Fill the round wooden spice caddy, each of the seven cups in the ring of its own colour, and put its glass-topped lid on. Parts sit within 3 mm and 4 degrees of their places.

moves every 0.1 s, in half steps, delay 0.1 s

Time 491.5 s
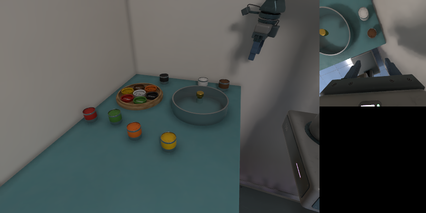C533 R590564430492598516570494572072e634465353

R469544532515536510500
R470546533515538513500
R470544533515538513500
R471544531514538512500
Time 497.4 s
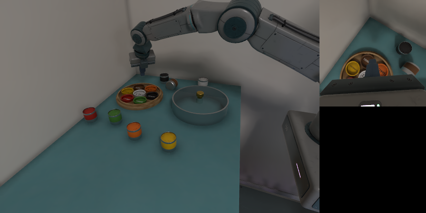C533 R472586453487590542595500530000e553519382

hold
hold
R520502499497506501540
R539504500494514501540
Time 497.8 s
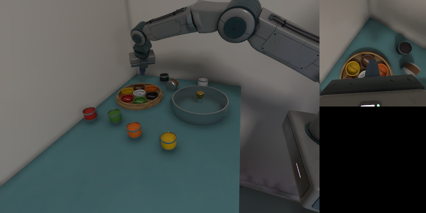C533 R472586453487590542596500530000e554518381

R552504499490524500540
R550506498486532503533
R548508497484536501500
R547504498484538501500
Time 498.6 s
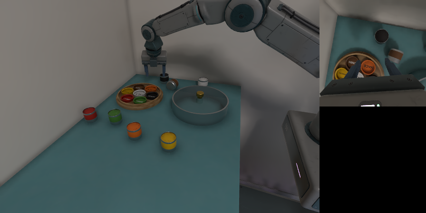C533 R492589452501597526598504483072e558512383

R544504496484536501500
R544504496483536503500
R547506498484536501500
R548504497486532503500
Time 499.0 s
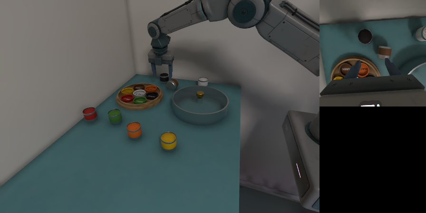C533 R500590452504599516592502461072e561509386

R547504498490524500500
R542504499494514501500
R527504499497506501500
hold
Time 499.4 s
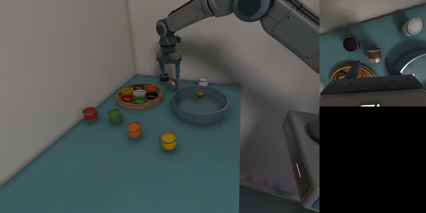C533 R509591452505599509585500448072e564505386

hold
hold
R503508509500496500500
R509516518500492500500
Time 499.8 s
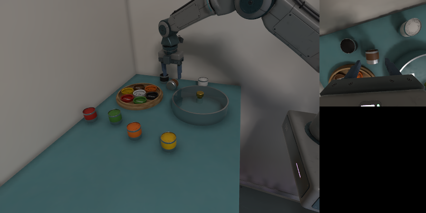C533 R510591452505599509585500448072e564505386

R511530520
R507540512501496498500
R502540504
R500536500
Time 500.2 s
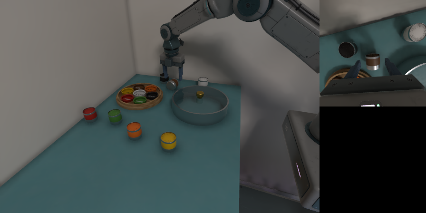C533 R511598455506599509587500451072e563508389

R501534498
R501534498
R498522499
R500508500
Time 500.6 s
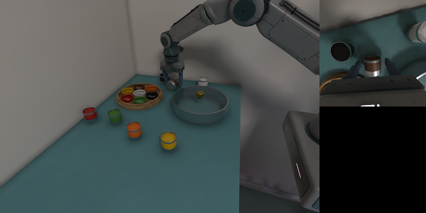C533 R511604455506599509587500451072e562511390

hold
R500500500499500502469
hold
R500500500500500500500
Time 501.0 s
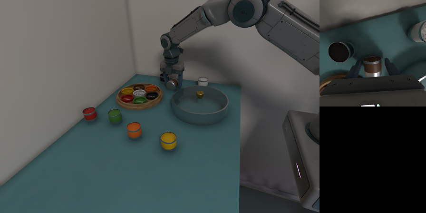C533 R511605455505599509587500451049e562511390

hold
hold
hold
R500478500500498500490
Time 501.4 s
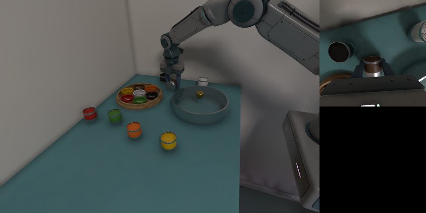C533 R511605455505599509587500451048e562511390

R499456497500494500500
R499426484500484500500
R498412464500472500500
R498416436500464500500
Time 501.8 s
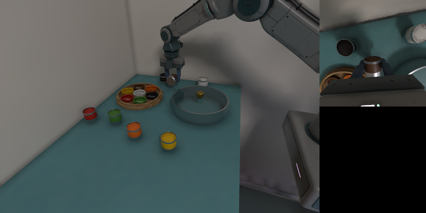C533 R511590450504599510593500464048e566504386

R498434411498460499500
R494460395498460499500
R493480386498460499500
R492494383500460500500
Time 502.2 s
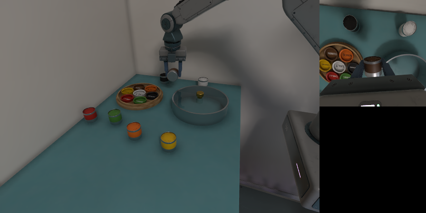C533 R510583429501599510600500492048e573491374

R495498383500460500500
R494500382500460500500
R494500382498458499500
R494500382498458499500
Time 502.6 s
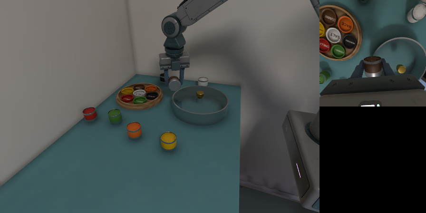C533 R509583408498599511599500517048e578483364

R495500383498460499500
R495500383500460500500
R494498382500460500500
R494498382500460500500
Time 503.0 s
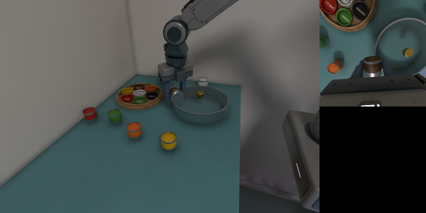C533 R508583384496599510590500544048e583479356

R494500382498460499500
R494500382498460499500
R492500383498460499500
R494500382500458500500
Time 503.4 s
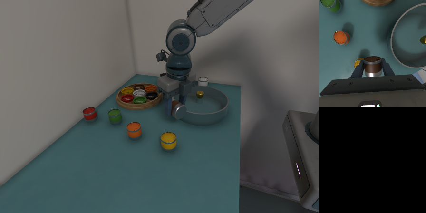C533 R507583360494599508574499567048e586477349

R494500382499458502500
R494500382499460502500
R492502383500460500500
R494514385500460500500
